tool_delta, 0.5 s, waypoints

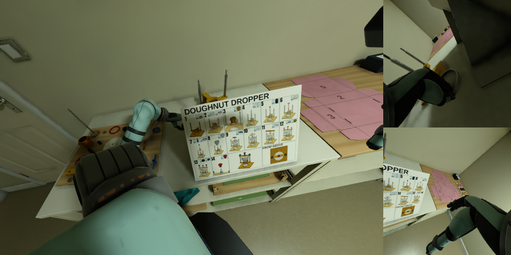R 253 160 126, 0 100 0, 79 0 62, 81, tips 13 -10 103, 18 89 104, 3 90 105. L -108 459 427, 11 99 5, -90 12 -42, 0, tips 13 -34 104, 17 -45 105, 4 -46 105. Base. Head 52 41. Camera 531, -10 73 68, 99 13 0

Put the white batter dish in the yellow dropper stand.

R500500500500500500500 L495394523502496479501t502483492i500510496m500506497 B500500500
